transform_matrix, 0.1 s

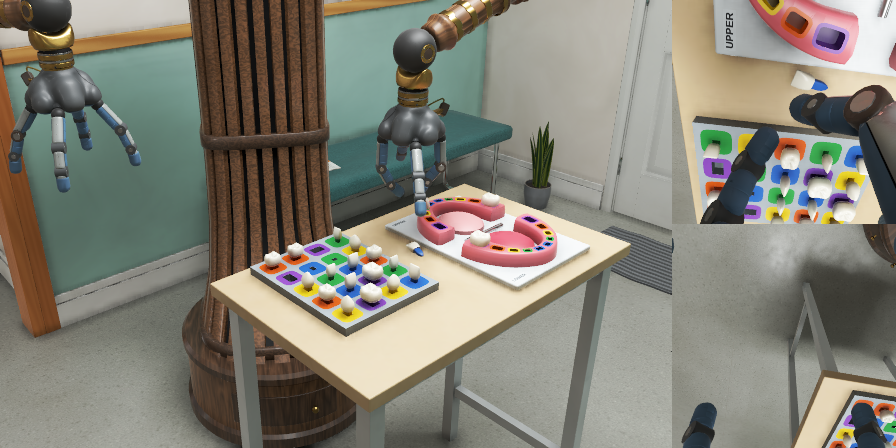R 556 -377 231, 0 0 -100, 0 100 0, 195, tips 0 -110 179, 109 0 179, 0 109 179, -109 0 179. L 564 274 132, -1 0 -100, 9 100 -1, 20, tips 0 20 179, 146 0 158, 0 -19 178, -145 0 158. Base. Camera 1859 -44 689, -89 11 -43, 13 99 -2
right matrix: -1.000 0.000 -0.002 0.556 0.000 1.000 0.000 -0.377 0.002 0.000 -1.000 0.231; gripper: 0.195; thumb: 0.000 -0.110 0.179; index: 0.109 0.000 0.179; middle: 0.000 0.109 0.179; ring: -0.109 0.000 0.179
left matrix: -0.996 0.088 -0.007 0.564 0.088 0.996 -0.005 0.274 0.007 -0.005 -1.000 0.132; gripper: 0.020; thumb: 0.000 0.020 0.179; index: 0.146 0.000 0.158; middle: 0.000 -0.019 0.178; ring: -0.145 0.000 0.158
base: 0.000 0.000 0.000

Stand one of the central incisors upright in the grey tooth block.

right matrix: -1.000 0.000 -0.002 0.556 0.000 1.000 0.001 -0.377 0.002 0.001 -1.000 0.231
left matrix: -0.998 -0.061 0.003 0.590 -0.061 0.998 0.001 0.279 -0.003 0.001 -1.000 0.127; thumb: 0.000 0.019 0.179; middle: 0.000 -0.020 0.179; ring: -0.146 0.000 0.158
